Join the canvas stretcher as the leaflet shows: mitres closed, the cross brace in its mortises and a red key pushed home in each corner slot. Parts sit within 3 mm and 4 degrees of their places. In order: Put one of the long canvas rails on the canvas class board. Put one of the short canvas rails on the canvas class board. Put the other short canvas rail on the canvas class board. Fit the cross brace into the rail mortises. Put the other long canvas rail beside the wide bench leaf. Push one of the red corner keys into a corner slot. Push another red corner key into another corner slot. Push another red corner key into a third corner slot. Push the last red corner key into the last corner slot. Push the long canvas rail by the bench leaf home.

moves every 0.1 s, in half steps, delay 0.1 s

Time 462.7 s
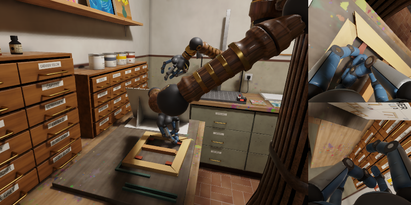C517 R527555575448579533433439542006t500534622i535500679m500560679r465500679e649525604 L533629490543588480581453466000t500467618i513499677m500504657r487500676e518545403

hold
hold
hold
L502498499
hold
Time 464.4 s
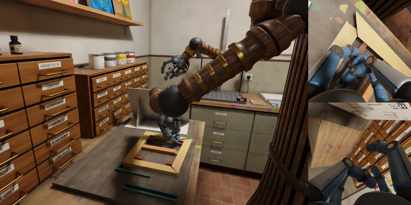C517 R527555575448579533433439542005t500534622i535500679m500560679r465500679e649525604 L535629490543588480581453466000t500467618i513499677m500504657r487500676e518546402

hold
L504498498
hold
hold
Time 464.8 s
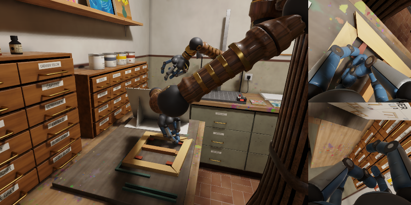C517 R527555575448579533433439542006t500534622i535500679m500560679r465500679e649525604 L535629490543588480581453466000t500466618i513500677m500504657r487500676e518546402

L503500496
hold
hold
L503498496
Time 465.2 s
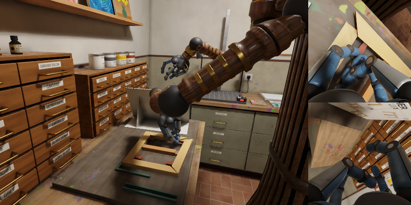C517 R527555575448579533433439542005t500534622i535500679m500560679r465500679e649525604 L535629490543588480581453466000t500467618i513499677m500504657r487500676e519546402

L504498495
hold
hold
hold
hold
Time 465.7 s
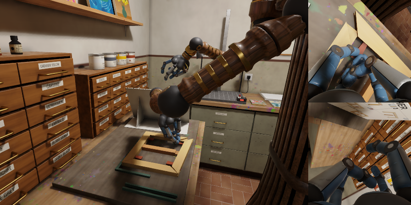C517 R527555575448579533433439542005t500534622i535500679m500560679r465500679e649525604 L536629490543588480581453466000t500466618i513499677m500504657r487500676e519546402

hold
L502498499504500500500
L502498499506502499500
L501498497507504496500
L501498497507504496500
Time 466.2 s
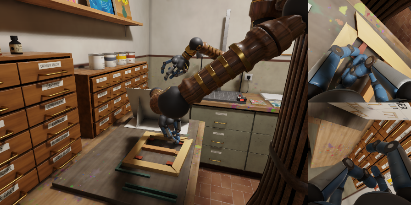C517 R527555575448579533433439542006t500534622i535500679m500560679r465500679e649525604 L536629490543589482581453464000t500467618i513499677m500504657r487500676e519547401

L503500496
L504500495
L507500496
L507498496
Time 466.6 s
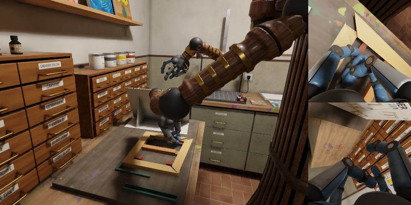C517 R527555575448579533433439542005t500534622i535500679m500560679r465500679e649525604 L536629490544588484580453461000t500466618i513499677m500504657r487500676e519547399

hold
hold
hold
L503498496
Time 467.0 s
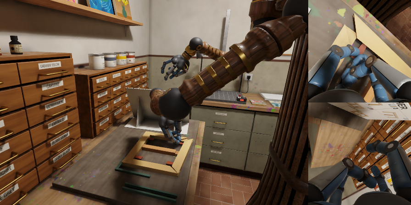C517 R527555575448579533433439542006t500534622i535500679m500560679r465500679e649525604 L536629490544588484580453461000t500467618i513499677m500504657r487500676e519547399

L504498495
L507500496
L507500496
L506498494
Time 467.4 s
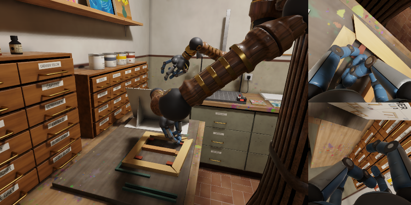C517 R527555575448579533433439542006t500534622i535500679m500560679r465500679e649525604 L537629489544588484580453461000t500467618i513499677m500504657r487500676e520548399

L506498494
hold
hold
hold
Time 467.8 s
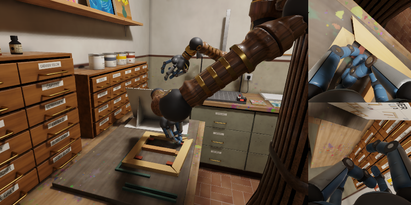C517 R527555575448579533433439542005t500534622i535500679m500560679r465500679e649525604 L538629489544588484580453461000t500466617i513499677m500504657r487500676e520548398

hold
L504498495
L507498496
L509498495
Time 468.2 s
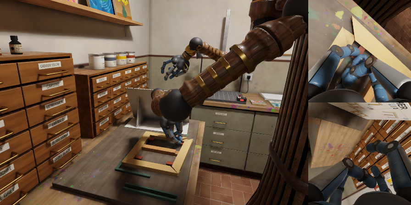C517 R527555575448579533433439542006t500534622i535500679m500560679r465500679e649525604 L538629489544588484580453461000t500467618i513499677m500504657r487500676e520548398

L509498495e497496499
L506498494
L504498495
hold
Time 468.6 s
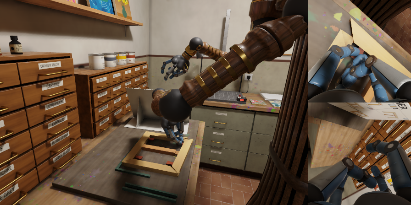C517 R527555575448579533433439542005t500534622i535500679m500560679r465500679e649525604 L540629488544588484580453461000t500466617i513499677m500504657r487500676e520548397

hold
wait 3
L504498498
hold
L504498498
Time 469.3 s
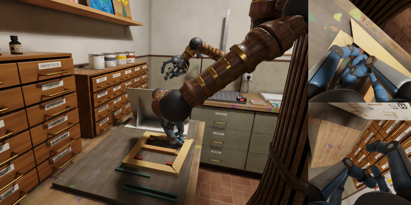C517 R527555575448579533433439542005t500534622i535500679m500560679r465500679e649525604 L540629488544588484580453461000t500466618i513499677m500504657r487500676e520548397

hold
hold
hold
Li503500500m500510493r492500501
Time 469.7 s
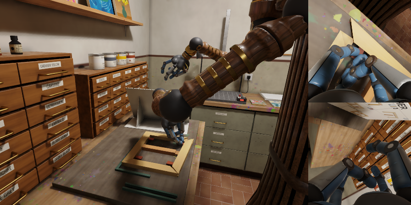C517 R527555575448579533433439542006t500534622i535500679m500560679r465500679e649525604 L540629488544588484580453461000t500466617i513499677m500504657r487500676e520548397

Lt500499502i506500500r492500500
Li508500500
Li504500502m500510492r492500501
Lt500499503i499500502r497500502
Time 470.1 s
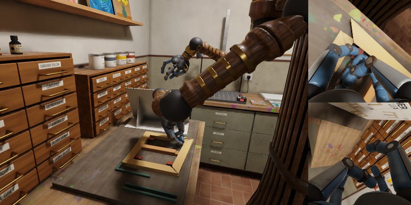C517 R527555575448579533433439542005t500534622i535500679m500560679r465500679e649525604 L540629488544588484580453461000t500467618i517499676m500504658r481500676e520548397

Li495501500r500500502
L503500496t500499505i496501501m500510492r503500502
hold
Lt500499504
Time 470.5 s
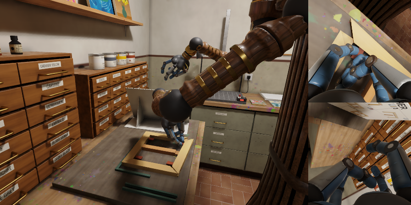C517 R527555575448579533433439542006t500534622i535500679m500560679r465500679e649525604 L540629488544588484580453461000t500467617i515500678m500504657r478500679e520548397

Lt500499504
Lt500499502
hold
L501496497
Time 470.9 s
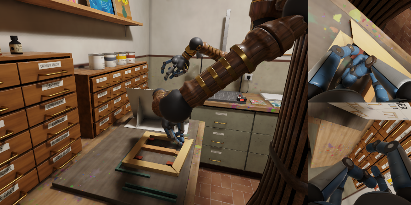C517 R527555575448579533433439542006t500534622i535500679m500560679r465500679e649525604 L540629488544588484580453461000t500467618i515500679m500505657r480500679e520548397

L501490497t500499503
L501482497m500510492
L503474496501500502500t500499504
L503468494502498504500
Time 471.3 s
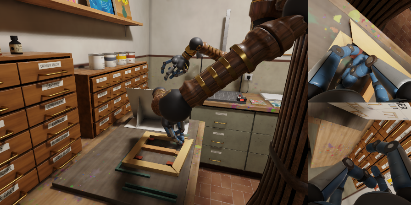C517 R527555575448579533433439542005t500534622i535500679m500560679r465500679e649525604 L540627488544588484580454461000t500467617i515500679m500505657r480500679e519548397

L507474483507498512500
L512484468510496522500e497498447
L522494452514494535500t500499502e502502424
L527496440518494547500e508504409
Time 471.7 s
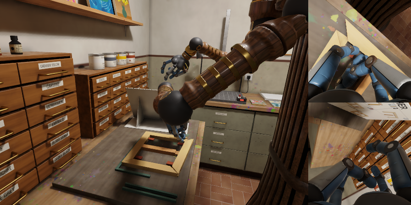C517 R527555575448579533433439542006t500534622i535500679m500560679r465500679e649525604 L542622484532594490586467461000t500467618i515500679m500505657r480500679e519547389

L530498434519492553500e513504411
L530498434518490554500m500510492e514502424
L531500436518490554500t500498503e510496442
L530500438516492555500t500498504e487476475
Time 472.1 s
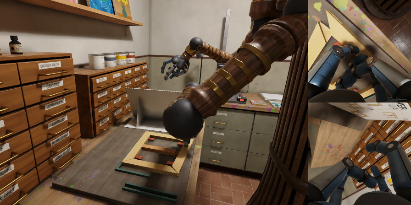C517 R527555575448579533433438542005t500534622i535500679m500560679r465500679e650525604 L547622471493600505593509466000t500468617i515500679m500506656r480500679e522548369

L526502443513492550500e482480501
L521504450512492543500e498500508
L517502464509494534500
L512500475505496522500t500499502
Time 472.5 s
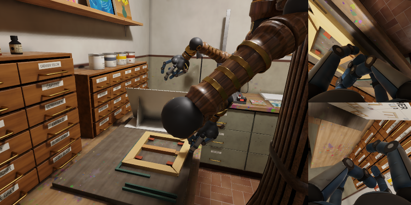C517 R527555575448579533433439542006t500534622i535500679m500560679r465500679e649525604 L551622460459590514586544474000t500467618i515500679m500505657r480500679e520546365

L506502486
hold
L501500497498500501500
Lt500498504
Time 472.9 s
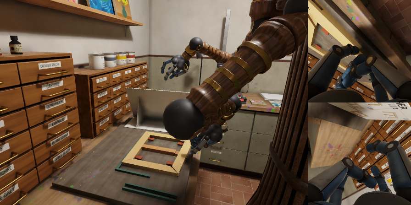C517 R527555575448579533433439542005t500534622i535500679m500560679r465500679e649525604 L552622458453587515583550476000t500468617i515500679m500506656r480500679e521547366

Li508500500r492500500
hold
Li508500500r492500500
Li508500500r492500499
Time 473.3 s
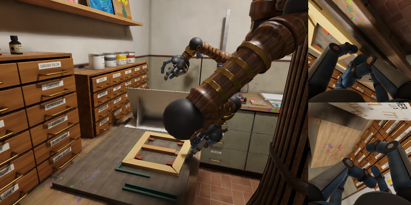C517 R527555575448579533433439542006t500534622i535500679m500560679r465500679e649525604 L552622458452587515583550476000t500467618i521500679m500505657r474500679e521547366

Lt500499502i508500500r492500499
Li508500500r492500499
Li508500499r490500500
Li508500499r489500501
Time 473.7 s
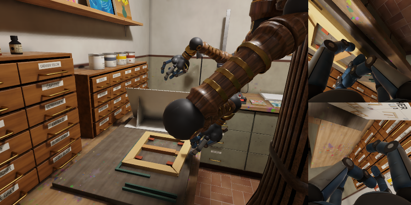C517 R527555575448579533433439542006t500534622i535500679m500560679r465500679e649525604 L552622458452587515583550475000t500468617i530500679m500505656r465500677e521547366

Lt500498504i509500500r488500502
Li511500501r487500501
Li512500501r488500501
Li512500501r488500500
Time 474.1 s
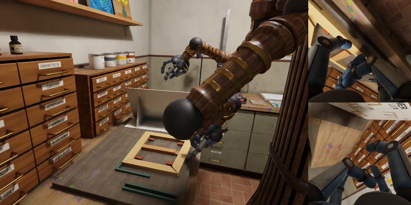C517 R527555575448579533433439542005t500534622i535500679m500560679r465500679e649525604 L552622458452587515583550475000t500467617i541500678m500505656r451500679e521548367

Li512500501r488500500
L502500499t500499502i512500500r488500499
L499506498i512500500r491500500
L499512498i512500500
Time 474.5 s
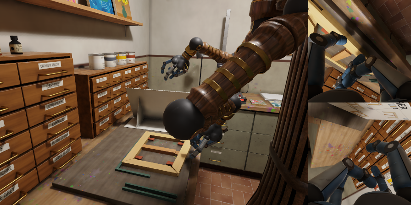C517 R527555575448579533433439542006t500534622i535500679m500560679r465500679e649525604 L552623458452587515583550475000t500468618i555500679m500505657r436500679e522548367

L499524498i510500500
L499534498t500498504
L497530499
L496520500
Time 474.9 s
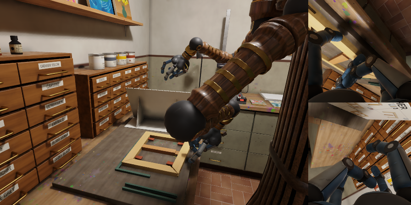C517 R527555575448579533433439542005t500534622i535500679m500560679r465500679e649525604 L551629458452587514583550475000t500467617i566500679m500506656r433500679e523549366

L495510498e496494505
L493504499t500499505
L492500502500500500500
L490498503
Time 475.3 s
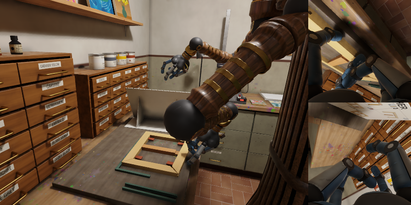C517 R527555575448579533433439542006t500534622i535500679m500560679r465500679e649525604 L549631458452587514583550475000t500467617i567500679m500505657r433500679e522548367

L491498505
L489500506
L488500504
L488498502i501499500
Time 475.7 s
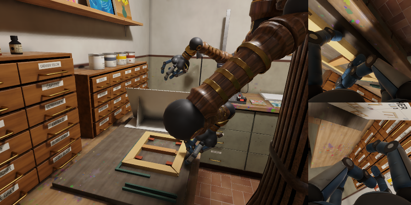C517 R527555575448579533433439542005t500534622i535500679m500560679r465500679e649525604 L547631460452587514583550475000t500467617i567501679m500505657r433500679e522548367

L488498502
L489500501
L491500500
L494498501
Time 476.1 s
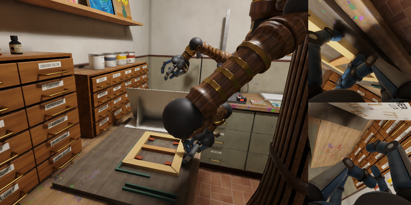C517 R527555575448579533433439542006t500534622i535500679m500560679r465500679e649525604 L544631461452587514583550475000t500466616i567500679m500505657r433500679e521547367

L496498500
hold
Li500499499r500498499
Li499498500r500496499
